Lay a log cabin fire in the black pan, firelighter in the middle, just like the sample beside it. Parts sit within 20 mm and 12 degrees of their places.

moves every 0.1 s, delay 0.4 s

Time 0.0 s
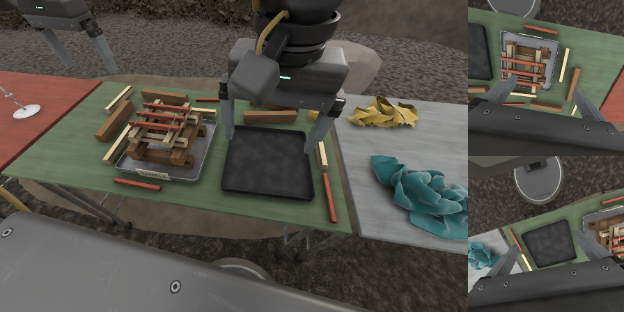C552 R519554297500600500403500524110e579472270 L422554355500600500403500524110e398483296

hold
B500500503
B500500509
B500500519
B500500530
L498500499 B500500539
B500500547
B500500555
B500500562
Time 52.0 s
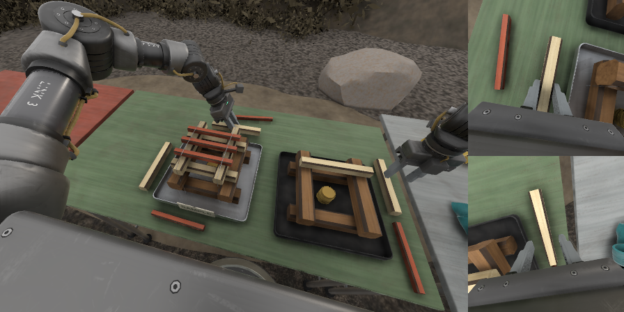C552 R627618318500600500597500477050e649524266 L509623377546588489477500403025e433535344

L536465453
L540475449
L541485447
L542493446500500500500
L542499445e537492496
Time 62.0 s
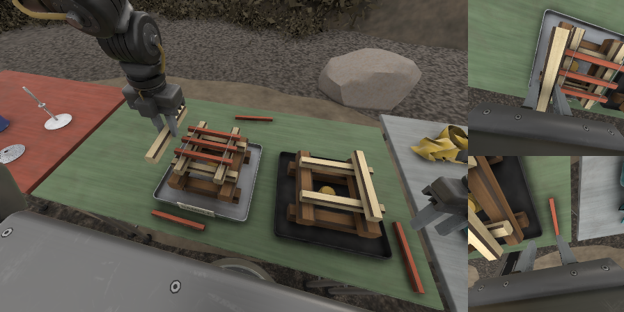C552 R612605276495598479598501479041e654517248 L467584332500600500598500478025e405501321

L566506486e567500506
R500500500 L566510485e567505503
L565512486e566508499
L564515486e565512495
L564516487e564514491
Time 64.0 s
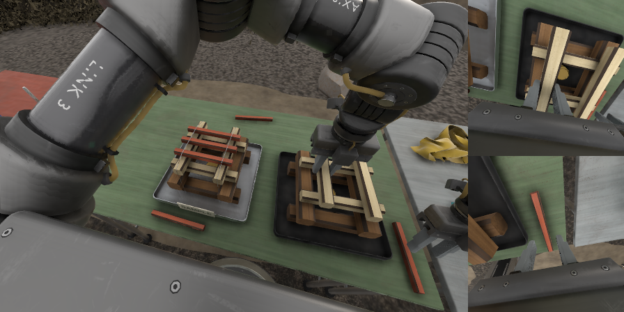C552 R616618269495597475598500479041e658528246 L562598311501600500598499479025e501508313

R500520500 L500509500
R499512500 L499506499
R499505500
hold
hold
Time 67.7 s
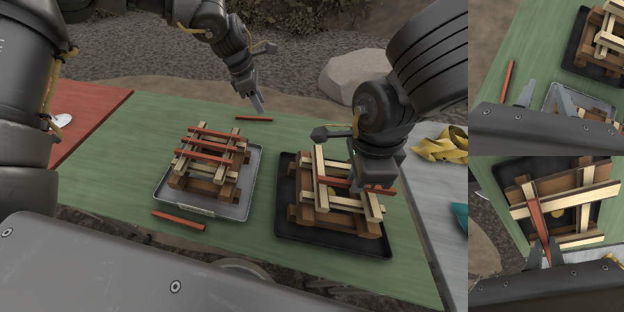C552 R573591297525597495520500598015e606492284 L528592368547588495491500400040e443510336

hold
R501499500
L501500500
hold
hold
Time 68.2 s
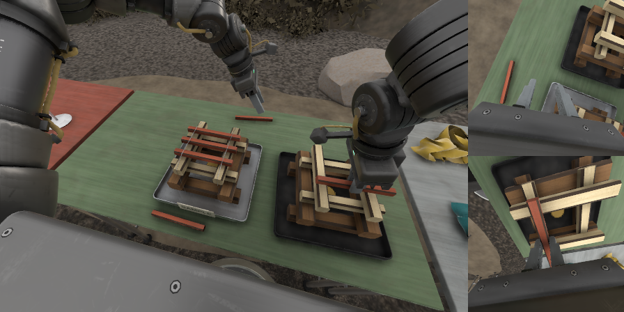C552 R573591297525597495520500598015e606492284 L528592368547588496491500400040e443510336

hold
R500505500
R500510500
R500512500
R500512500
R500509500
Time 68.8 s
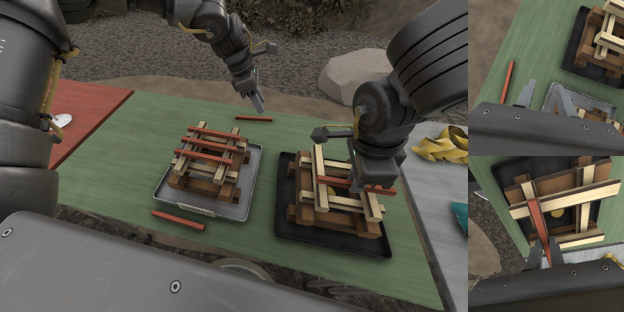C552 R573591297525597495520500598015e606492284 L528592368547588496491500400040e443510336

R500506499500500500515
hold
R500501500
hold
hold
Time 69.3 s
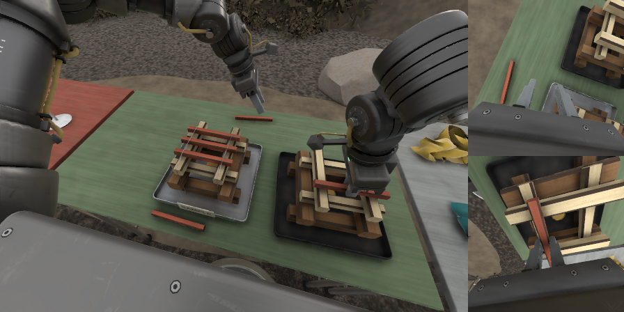C552 R573597297526597495520500598015e606496287 L528592368547588496491500400040e443510336

hold
R498492500
R494484499500500502500
R478479498501501506500e498484487
R461480497502501510500e493486490
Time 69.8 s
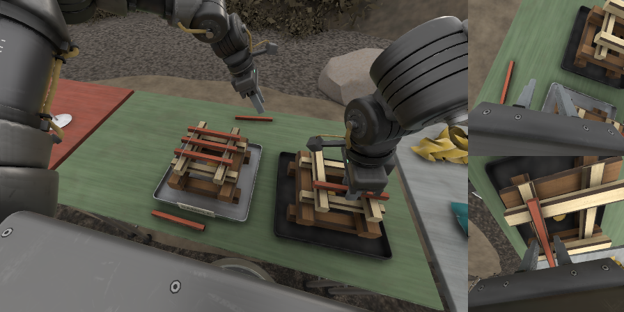C552 R573597297525597495520500598030e606497288 L528592368547588496491500400040e443510336

R443485496503501514500e489493498
R432492496504501517500e487501507 L499500500
R428498496504501518500e483506514
R427502496504501519500e480510518
R426505495504502519500e476514521
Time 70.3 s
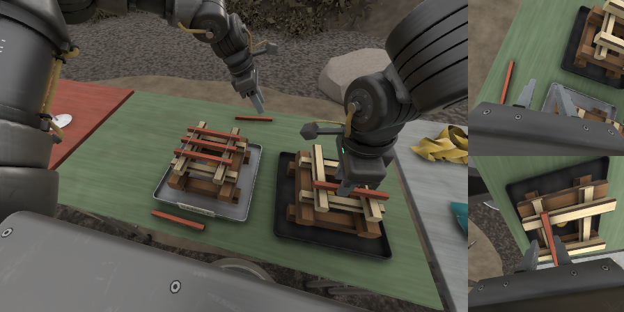C552 R562589297516599497521500598030e605491284 L528592368547588496491500400040e443510336

R426508495504502519500e471516523
R427511496504501519500e467519524
R427513496504501519500e463523525
R428516496505502519500e459528526
R430520496505502519500e455533525
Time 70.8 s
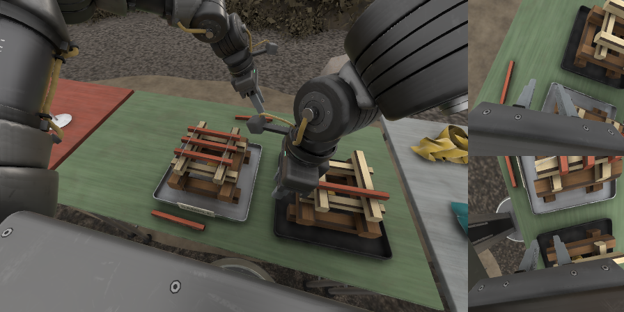C552 R526589294485599504524499597030e595494291 L528591368547588496491500400040e443510336

R433526496505501518500e454540524
R436533496505501517500e454549523
R446540497504501515500e459557520
R458542498503501512500
R473536499503501508500
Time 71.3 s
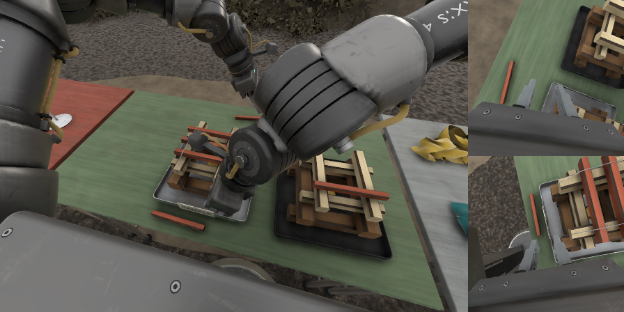C552 R490597292456589512526500597030e575506303 L528592368547588496491500400040e443510336

R485526499502501504500
R494513499
R498505499
hold
hold
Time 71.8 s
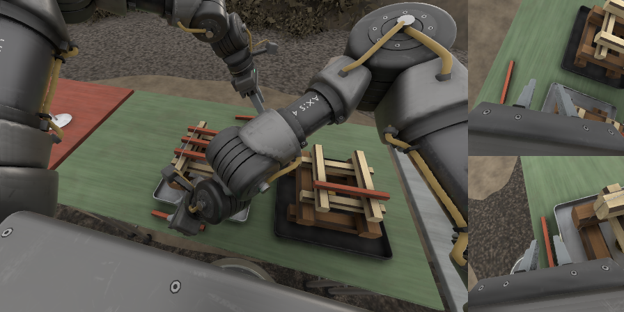C552 R468615291439577517527500596030e556531311 L528591368547588496491500400040e443510336

hold
R500510500
R500520500
R500526500500500501500
R501526500e505535505
R501521500e507533503
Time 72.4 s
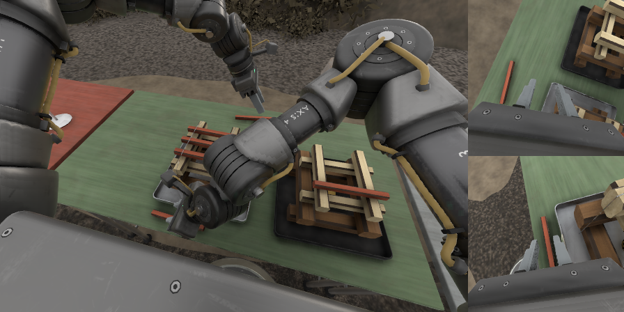C552 R467618291439577518528500596030e555535312 L528591368547588496491500400040e443510336

R500512500e506525502
R500505500
hold
hold
R500500499500500500477
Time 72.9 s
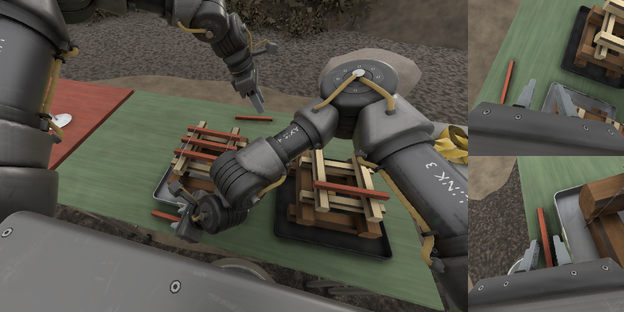C552 R467628291438577518528500596030e556549314 L528591368547588496491500400040e443510336

hold
hold
R500500500
hold
hold
hold
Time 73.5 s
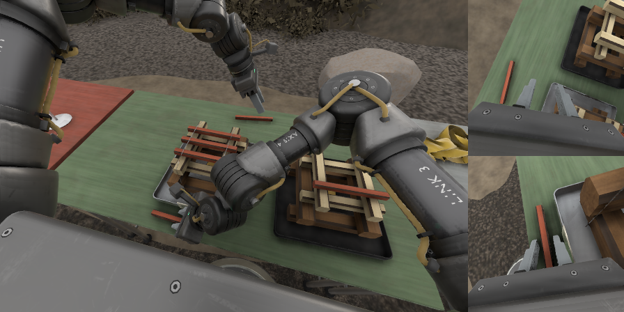C552 R467630291438576518528500596027e557552314 L528591368547588496491500400040e443510336

hold
R500492500
R501482500 L500500501
R502465500 L500504505
R504451501 L500510511
R511441502 L500520524
R520439503e526440490 L500528536e514531513
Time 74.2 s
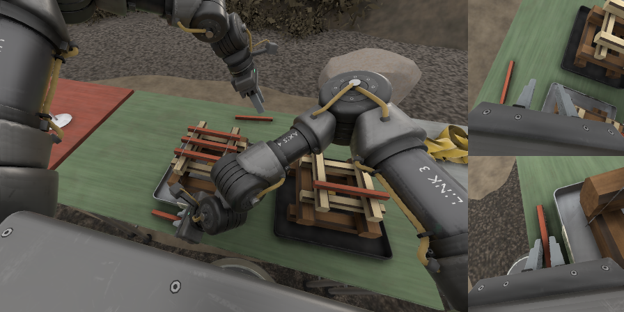C552 R467629291438576518528500596015e557552314 L528591368547588496491500400040e443510336

R533445505500499500500e543449489 L500533546
R544453507e558461488 L500534550
R554462509500498500500e571474486 L500535548e531544510
R560471510e578485482 L500534541e531545507
R563480510e582497479 L500528528
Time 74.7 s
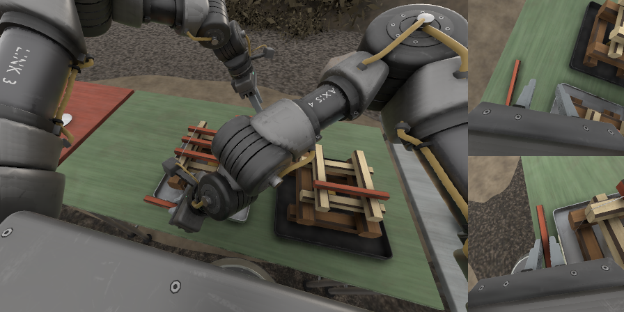C552 R471605292438577518528500596015e563528312 L528598377547588495491500400040e447517340

R565485510499499500500e584504472 L500519516
R566490510499498500500 L500509506
R566493510
R566497510500498500500
R566499511e565519448
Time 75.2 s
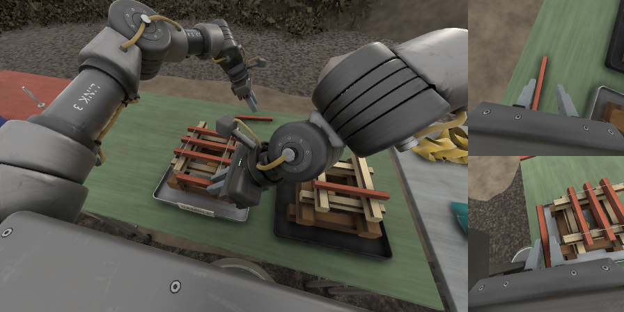C552 R498587296438576517526500597015e597515303 L527615398547588495491499400040e462538343

R567502511500499499500
R567503511500499499500
R566506510
R566508511500499500500
R562510510
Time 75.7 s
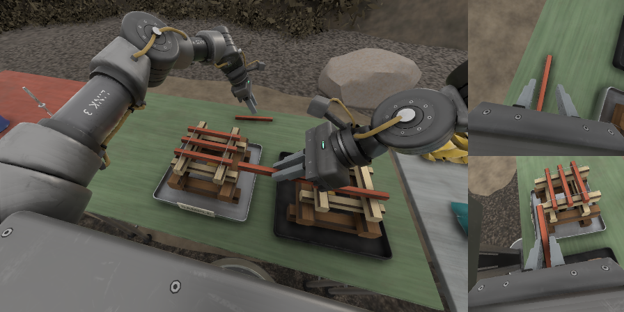C552 R531583301437576515523500597015e636524282 L527618400547588496491500400040e463541344

R554512509500499500500e515512466
R537514506499499499500
R520513504
R507508502500500499500
R502503501
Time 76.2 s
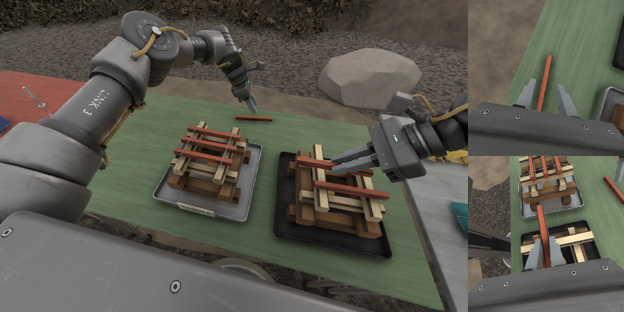C552 R565586307437576514521500598015e657535255 L527618400547588496491500400040e463541344

hold
hold
hold
hold
R499500500
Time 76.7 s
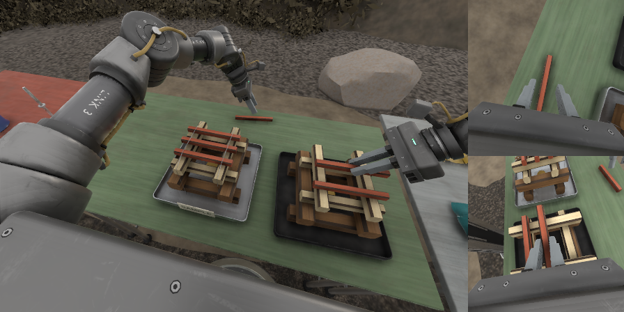C552 R575590308437577513520500598015e659537250 L527618400547588496491500400040e463541344

R498500500
hold
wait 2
R500505500 L500509500
R500509500 L500519500
R500512500 L500527500
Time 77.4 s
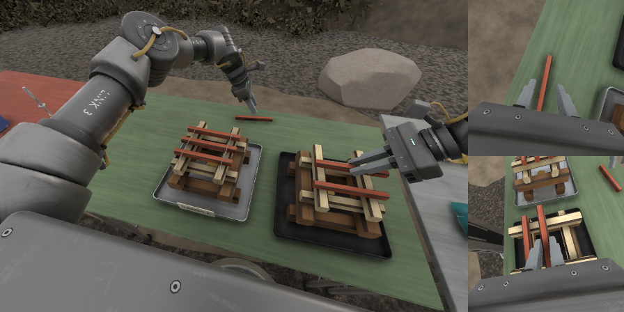C552 R575591309437577513520500598015e659537250 L527618400547588496491500400040e463541344

R500511500 L500528500
R500509500 L499521500
R500506500 L499512500
L499505500
hold
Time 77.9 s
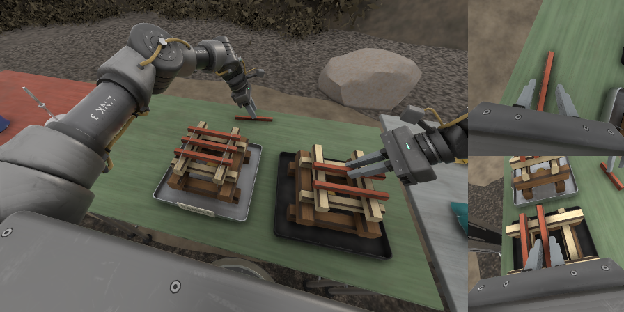C552 R575594309437577513520500598015e659539250 L528626400547588495491500400040e464545344

hold
R500500500500500500515 L500499500500500500467
L500500500
hold
hold
hold
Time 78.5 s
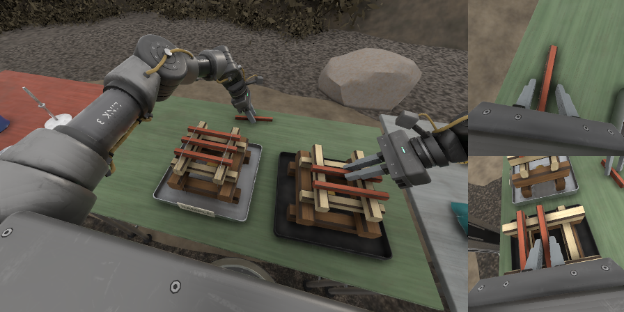C552 R575596309437577513521500598015e659540251 L527631400547588496491500400040e465550344

hold
hold
hold
hold
hold
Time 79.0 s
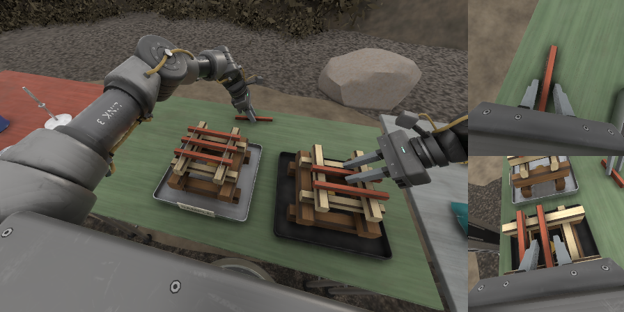C552 R575596309437577513521500598030e659540251 L527631400547588496491500400031e465550344

R500491499 L503494494
R504482500 L508487486e492487502
R517475500 L516476473500501500500
R533475501 L523468462500502500500
R552480502 L529462454500503500500
R564489503 L532461449
R570498503e504499480 L532463448499502500500
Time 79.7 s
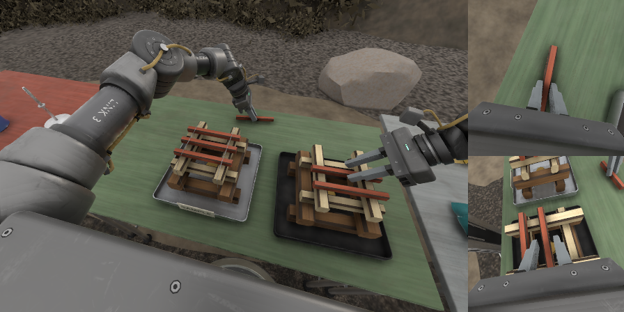C552 R576593309437577513520500598030e659539250 L529628397547588496491500400015e463547344

R570503504e502496487 L533463448499503500500
R567508504 L532464448
R561511503e498492503 L533465447500502500500
R546514502e497489505 L533467446500503500500
R529512502e497489504 L534469445500503500500
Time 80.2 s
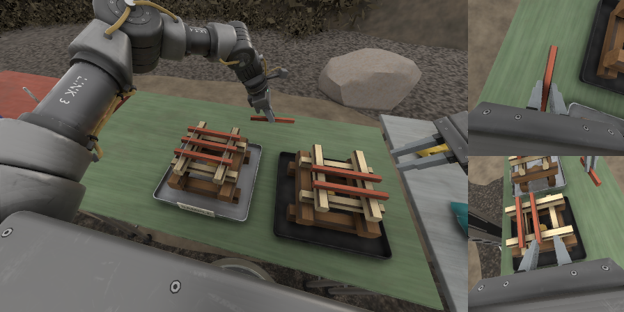C552 R601585310437576513521500598030e662537239 L543611375547588495488500401015e459531343

R513508501 L534472444499503500500
L535477443499503500500
L534488445
L531499449500502500500
L522508463
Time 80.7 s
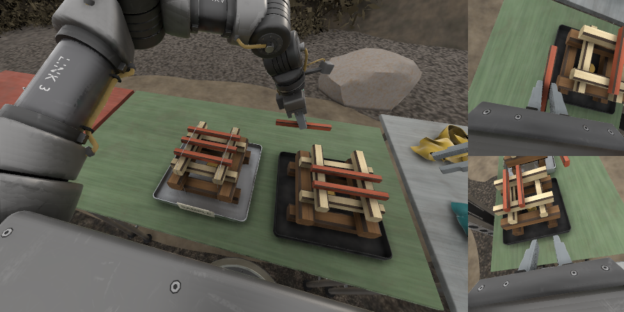C552 R628590311437576513521500598030e661534239 L560593348546588493484500401015e467518337

L514511478
L505508491
L501503497500501499500
hold
hold
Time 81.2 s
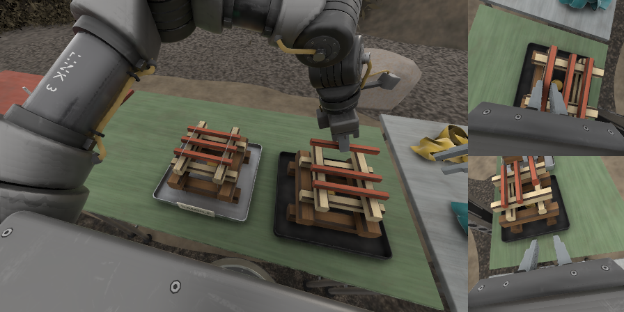C552 R629591312437577513521500598030e661533239 L576588322546589491480500402015e482514330

hold
hold
hold
L499500501
hold
L499500500
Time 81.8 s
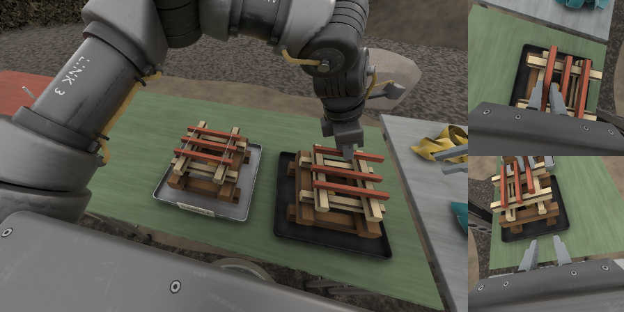C552 R629591311437577513521500598030e661533239 L578591319546588490479500402015e484516329

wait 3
L500504500
L500509500
L500512500
L500511500
L500509500
L500506500500500500515
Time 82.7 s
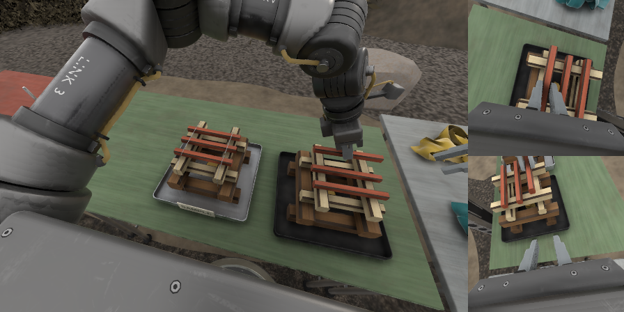C552 R629591311437577513521500598030e661533239 L577591320546588490479500402015e483516330

hold
L499501500
hold
hold
hold
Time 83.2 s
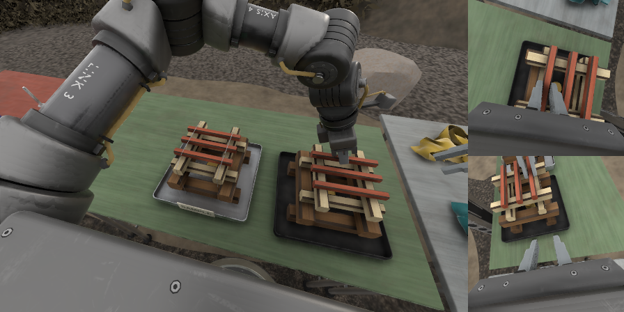C552 R629591311437577513521500598030e661533239 L577596320546588490479500402015e484519331

L497491501
L491482503
L474472508
L455469514
L441469519
L436472521e435479506
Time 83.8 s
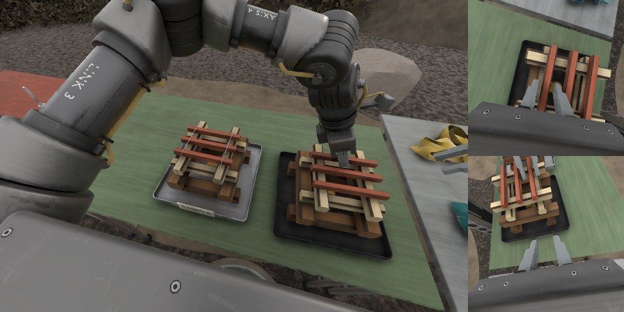C552 R629591311437577513521500598030e661533239 L577596320546588490479500402030e484519331

L434476522
L433479522
L434485522
L438492521
L452501515
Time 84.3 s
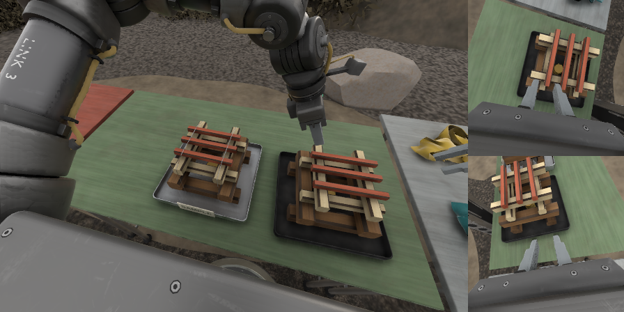C552 R629591311437577513521500598030e661533239 L558582326547588490479500402030e460509334

L469506510
L487506504
hold
L500500500
hold
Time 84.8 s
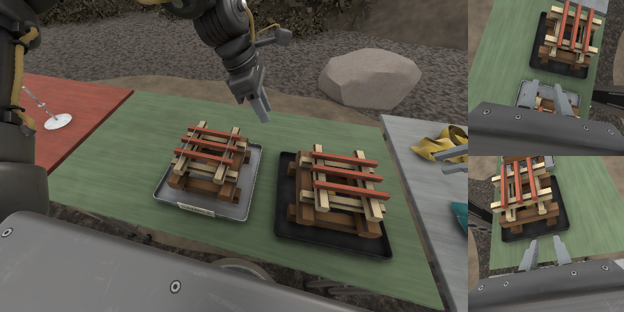C552 R629590311437577513521500598030e662533239 L526574337547588490479500402030e429507333

hold
hold
hold
hold
hold
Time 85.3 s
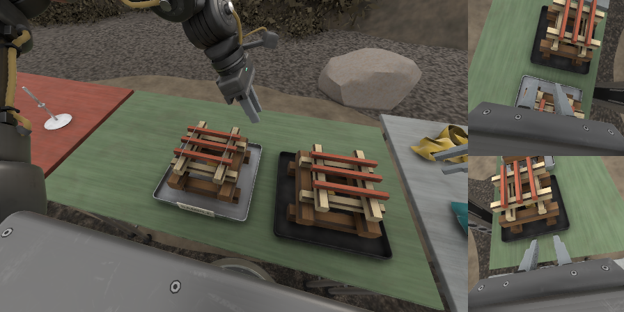C552 R629591311437577513521500598030e661533239 L521576338546588490479500402030e426508333

hold
hold
hold
hold
hold
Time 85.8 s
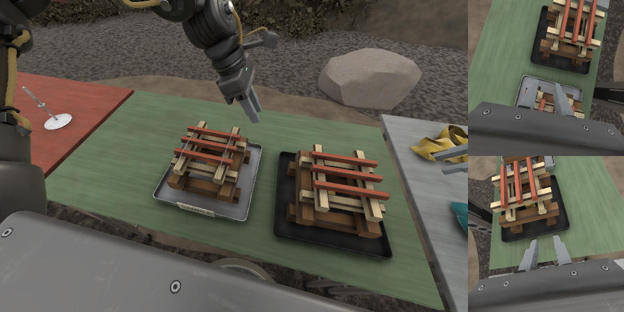C552 R629591311437577513521500598030e661533239 L521576338546588490479500402030e426508333

hold
hold
hold
hold
hold
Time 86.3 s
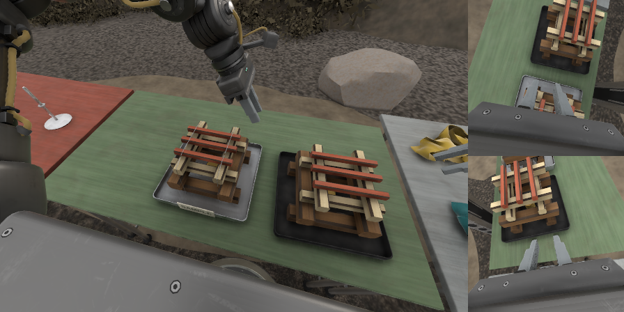C552 R629591311437577513521500598030e661533239 L521576338546588490479500402030e426508333

done
